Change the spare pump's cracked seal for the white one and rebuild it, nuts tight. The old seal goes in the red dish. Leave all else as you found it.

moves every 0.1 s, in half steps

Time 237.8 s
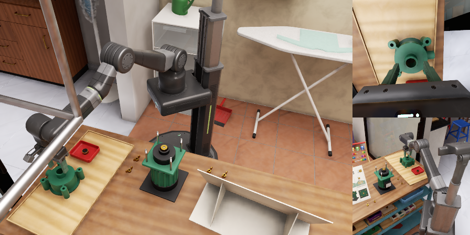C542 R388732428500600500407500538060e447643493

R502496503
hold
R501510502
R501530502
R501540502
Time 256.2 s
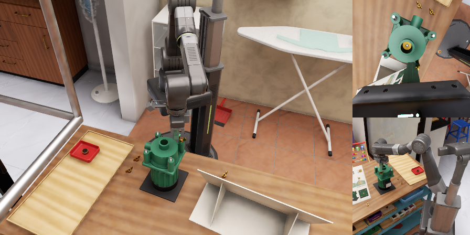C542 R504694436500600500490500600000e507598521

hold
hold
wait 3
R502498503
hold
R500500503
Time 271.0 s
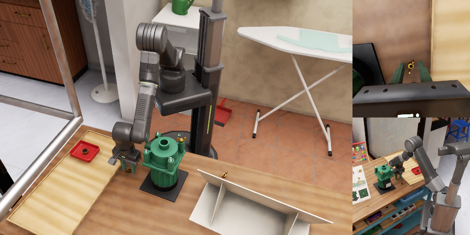C542 R454756445500600500408500538035e480623493

hold
hold
R501498502500500500466
hold
hold
hold
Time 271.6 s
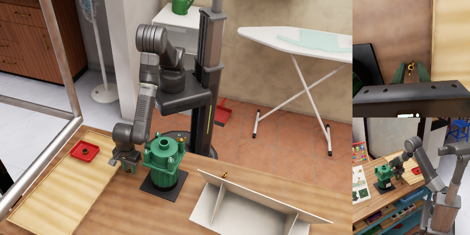C542 R454757445500600500408500538031e480623493

hold
hold
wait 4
R501478502
R501456502
R501432504
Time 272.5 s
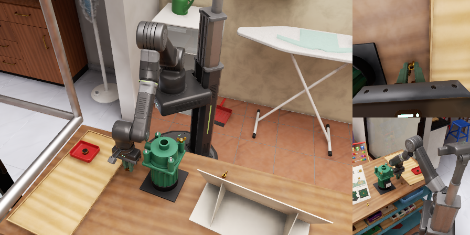C542 R454752445500600500408500538014e481621495

R501414504
R501402502
R500396500
R501394502
R503394500
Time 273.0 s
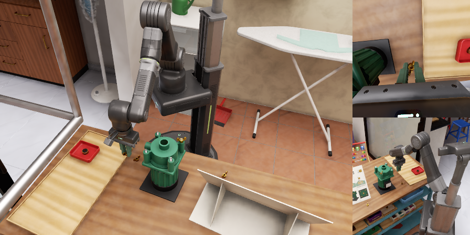C542 R454726445500600500408500538014e484607509

R508394497
R516396491
R526402481
R537410469
R555430456
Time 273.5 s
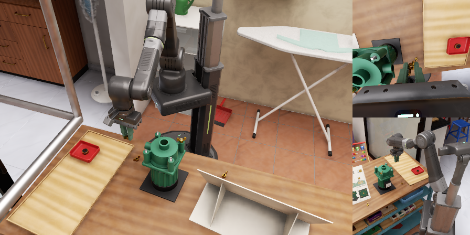C542 R459698440500600500408500538014e489600519

R567452447
R571480444
R563506450
R540522467
R518526487
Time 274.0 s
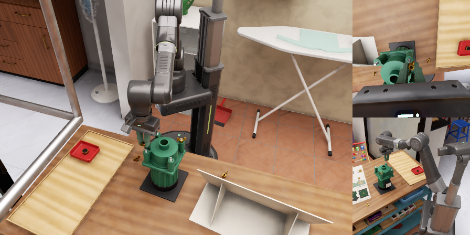C542 R476694427500600501408500538014e495604512

R504518499
hold
hold
hold
R501502502
R501506502
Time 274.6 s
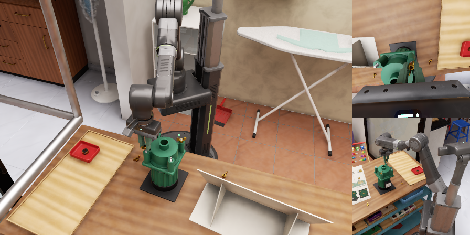C542 R476697426500600500408500538014e496605511

R500510503
R500512503
R500512503
R500512503
hold
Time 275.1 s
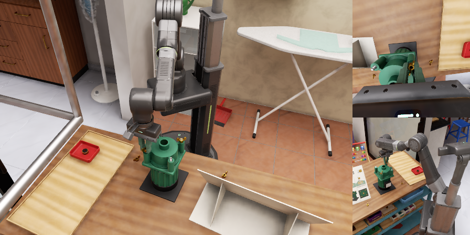C542 R476701426500600500408500538014e496606509

hold
R500502503500544500500
R500502503500590500500
R500502503500604500500
R500502503500606500500
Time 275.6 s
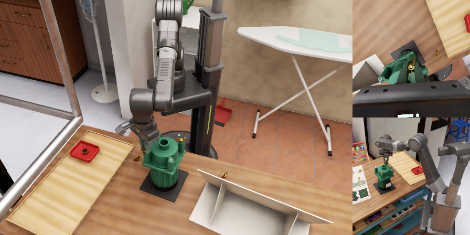C542 R476701426500600500440500580014e496606509

R500502503500608500500
R500502503500600500512
R500502503500562500500
hold
R501500502500504500500
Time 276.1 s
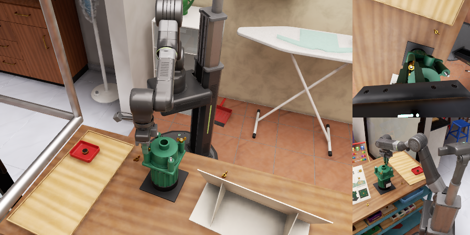C542 R476701426500600500504500600015e496606509

hold
hold
R500494503
R500474503
R496454501500498500474
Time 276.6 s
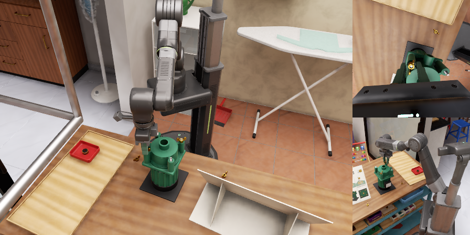C542 R476699426500600500504500600026e496605510

R480464490500484500500
R464486479500472500500
R472498483500480500500
hold
hold
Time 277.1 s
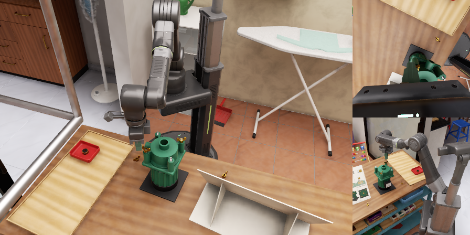C542 R471694423500600500490500599000e493607508

hold
hold
hold
R501512502
R499522506
R497518522500496500500
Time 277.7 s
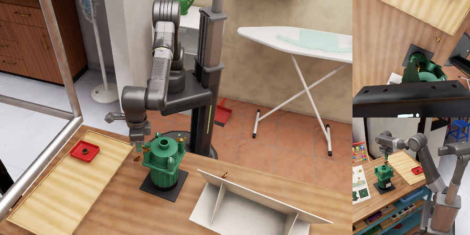C542 R471697423500600500490500600000e493607508

R497504540500492500500
R511498547500490500500
R527498540500490500500
R542498523500492500500
R546498505500492500500
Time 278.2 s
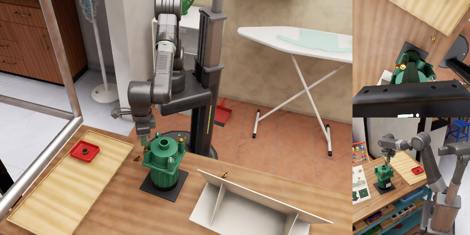C542 R476698432500600500482500598000e496602515

R544500485500490500500
R530500467500490500500
R511500459502490499500
R493500455499490498500
R473500465499492498500
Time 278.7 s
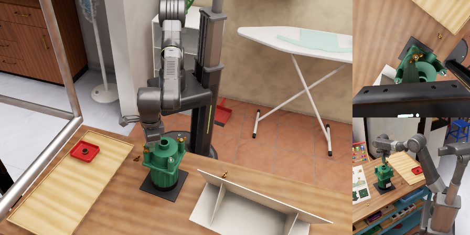C542 R482698423500600500473500596000e498607508

R459498479499492498500
R453498498498490501500
R454498519498490501500
R469498536500492500500
R483498548500492500500
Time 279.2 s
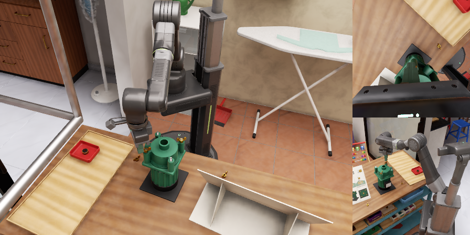C542 R471698424500600500465500594000e493607508

R505498549500490500500
R526498541500490500500
R541500524501490502500
R549500508501492502500
R544498489500492500500
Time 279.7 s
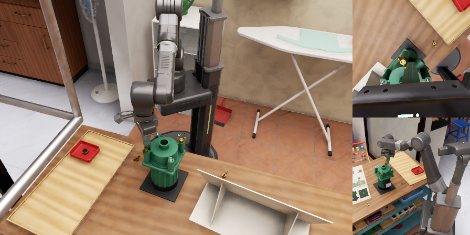C542 R478698432500600500457500590000e497602515

R533498470499490498500
R516500458499490498500
R498500454500490500500
R475500464500492500500
R460498477499492498500
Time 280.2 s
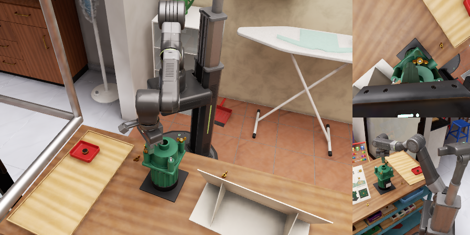C542 R480699422500600501449499586000e497608507

R454498495497490500500
R454500515498490501500
R465498534500492500500
R481498544500492500500
R502498549500490500500
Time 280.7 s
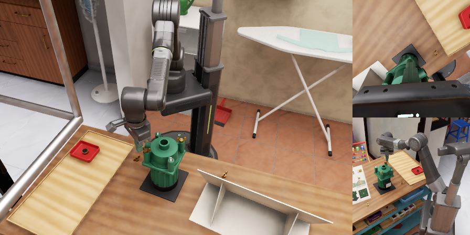C542 R470699426501600500441501581000e493606510

R523498543501490502500
R539498528501490502500
R547498512500492500500
R547498492500492500500
R538500474500490500500
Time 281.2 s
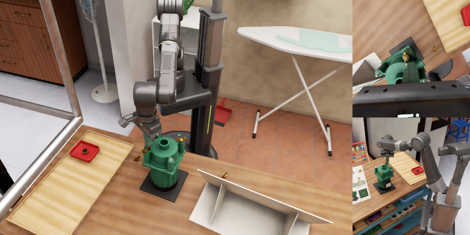C542 R479698431499600500435500576000e497602514

R520500460502490499500
R501500454500490497500
R478500461499490498500
R462498473498492501500
R456498491498492501500
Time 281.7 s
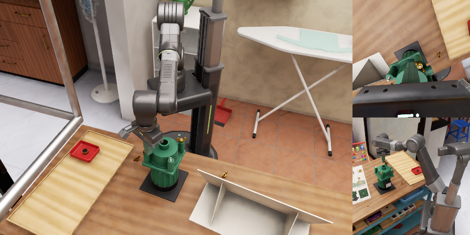C542 R478699421500600500428500569000e496608506

R456500511499490498500
R464498532499490498500
R477498545500492500500
R497498550500492503500
R518498544500490503500
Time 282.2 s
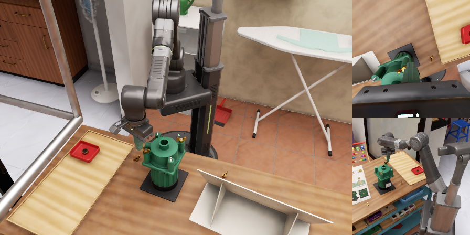C542 R471699428500600499422501563000e493604511

R536498531501490502500
R545500516502492499500
R546500495502492499500
R540500477500490500500
R524500462500490500500
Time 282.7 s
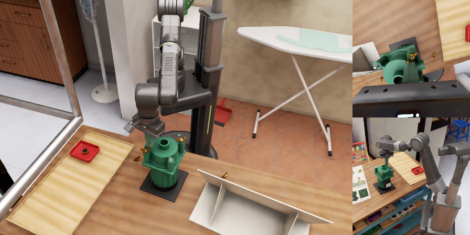C542 R481699429500600500417500556000e498603513

R505498456500490500500
R483498460499490498500
R469496468499492498500
R478486484
R494478502498498501534
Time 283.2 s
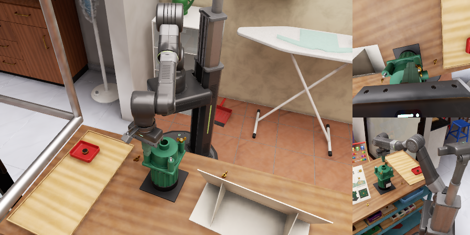C542 R478698420500600500413500549000e496609506

R495480526
R488490544500500500500
R490496533
hold
hold
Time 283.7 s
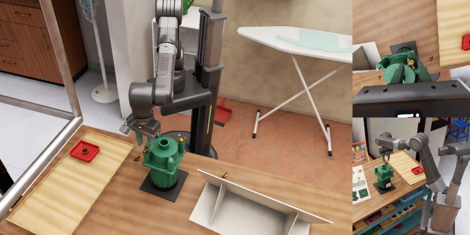C542 R476695426500600500413500549034e496604511

hold
hold
hold
R500512503
R500528503
R500530503
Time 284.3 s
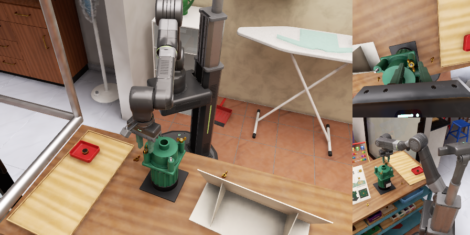C542 R476700426500600500413500549034e496605510

R500520503
R500510503
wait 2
R501498502500500500466
hold
R500500503
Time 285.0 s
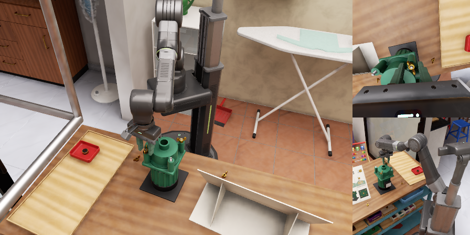C542 R476702426500600500413500549034e496606509

hold
R500498503
hold
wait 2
R500498503500532500500
R500498503500566500500
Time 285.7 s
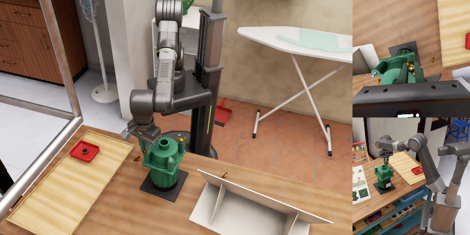C542 R476702426500600500418500557014e496606509

R500498503500576500500
R500498503500576500500
R501498502500578500500
R501498502500578500500
R501498502500576500500
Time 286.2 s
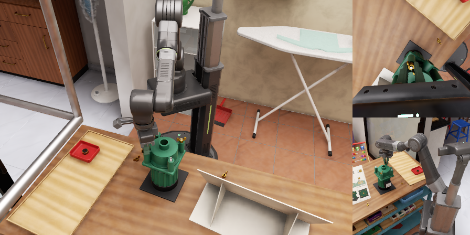C542 R476702426500600500478500598014e496606509

R500498503500576500500
R500498503500578500500
R500498503500574500500
R500498503500548500500
hold
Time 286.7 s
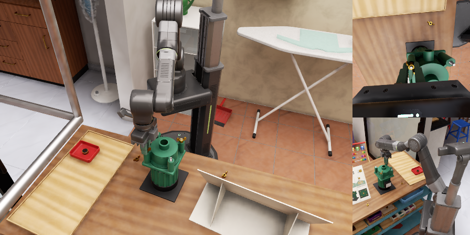C542 R476702426500600500538500592015e496606509

hold
hold
R500498503500504500526
hold
hold
hold
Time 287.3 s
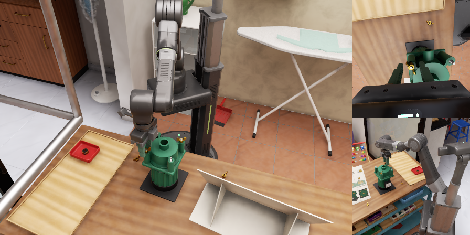C542 R476702426500600500540500592041e496606509

R501498502
hold
R501486502
R500464503
R495452514500492500494
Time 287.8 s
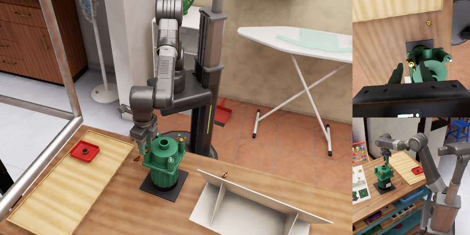C542 R476697427500600500540500592041e496605510

R487456530500476500500
R479470548500466500500
R471486564500464500500
R467498573500462500500
R467506573500462500500
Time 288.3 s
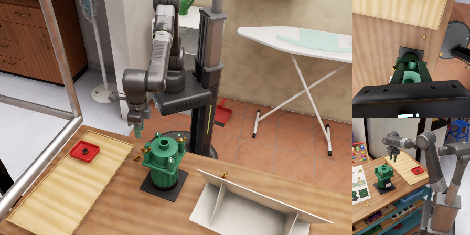C542 R469692442500600500508500600035e494597522

R470516570500464500500
R472530566500464500500
R473542558500462500500
R477554550500462500500
R483564538501464502500
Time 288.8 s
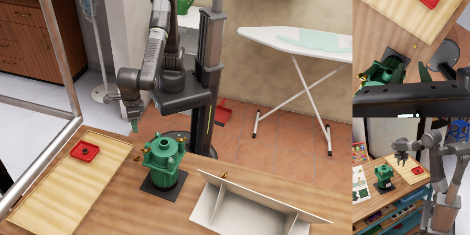C542 R462704458500600500472500596035e491594530

R488570527501464502500
R493574520500462500500
R494576515500462500500
R496576508500464500500
R498576504500464500500
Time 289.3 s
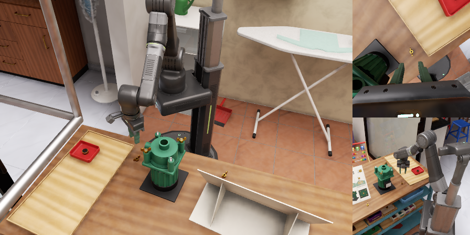C542 R460725461500600500440500580035e488599520

R501576504498462501500
R500576503498462501500
R501570502500464500500
R500560503500464500500
R500546503500462500500
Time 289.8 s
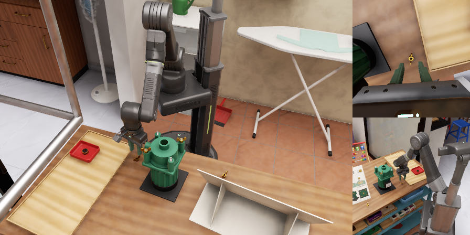C542 R460745461500600500415500553035e485608507

R500530503500462500500
R501516502497472500500
R501506502
R500500500500498500500
hold
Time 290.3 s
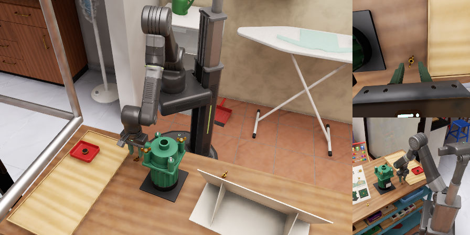C542 R460748461500600500407500538035e485611504

hold
R500518503
R500536503
R501540502
R500530500
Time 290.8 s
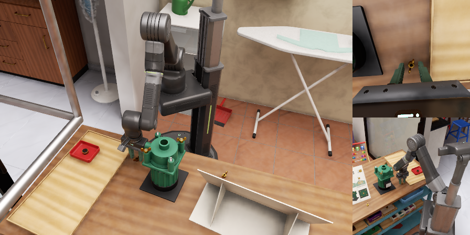C542 R460756461500600500408500538035e484615500

R500516503
R500504503
hold
R501498502500500500466
hold
hold
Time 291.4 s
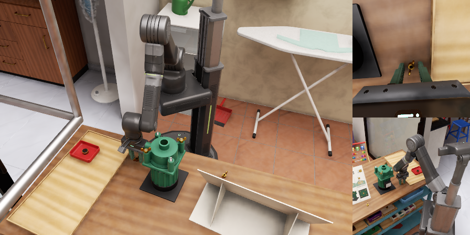C542 R460757461500600500408500538024e484617498

hold
hold
hold
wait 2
R500480503
R500456503
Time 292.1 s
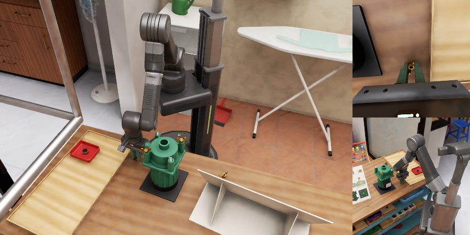C542 R460754461500600500408500538014e484616499

R501432502
R501416502
R501402502
R500396503
R501396502
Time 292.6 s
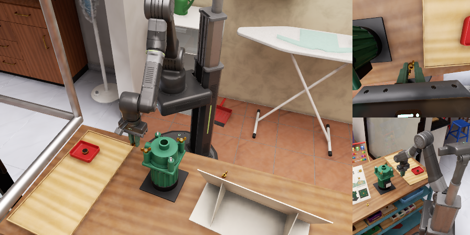C542 R460729461500600500408500538014e487602515

R503396500500500500500
R508396497
R515398496
R527402490
R542408483
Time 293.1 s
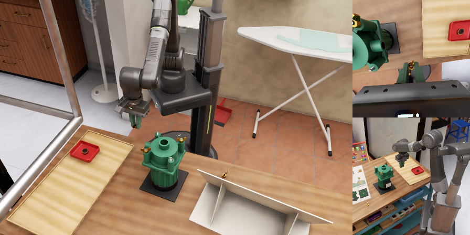C542 R465701459500600500408500538014e491593532

R561428474
R576450468
R579478465
R572504469
R547522479
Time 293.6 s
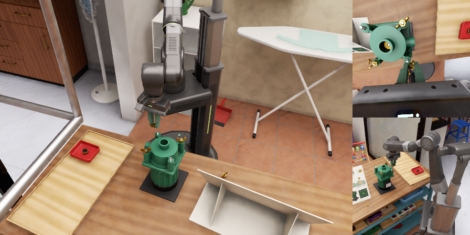C542 R484693450499600500408499538014e499592532

R520528493
R506518501
hold
hold
hold
R498504501
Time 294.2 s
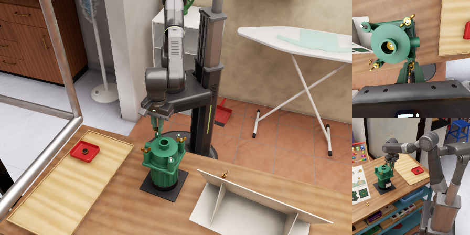C542 R486697449500600500408500538014e500593530

R498508501
R500510503
R500512503
R500512503
R500512503
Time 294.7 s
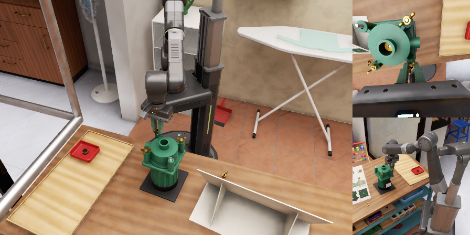C542 R486700449500600500408500538014e500594528

R500508503
hold
hold
R500502503500544500500
R500502503500590500500
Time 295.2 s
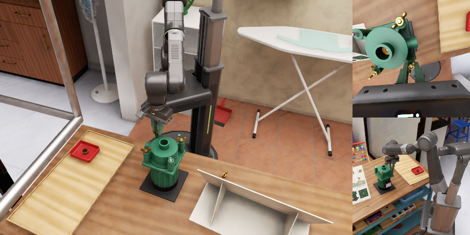C542 R486701449500600500419500558014e500594528

R501502502500606500500
R501502502500606500500
R501502502500606500500
R501502502500600500512
R500502503500562500500
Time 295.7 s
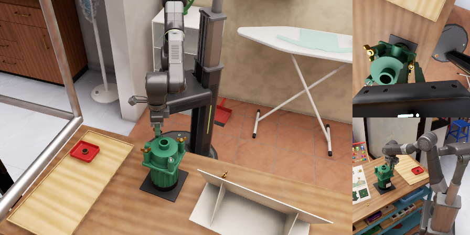C542 R486701449499600500500500600014e500594528

hold
R500502503500504500500
hold
hold
R500492503
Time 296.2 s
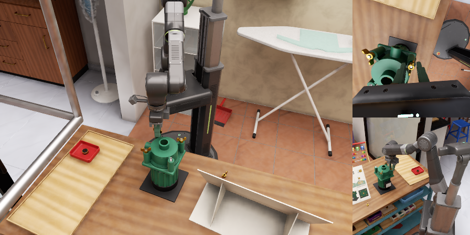C542 R486701450499600500504500600026e500594528

R498472501
R496454498499498498474
R479466488499484498500
R464488479500474500500
R472498483501480502500
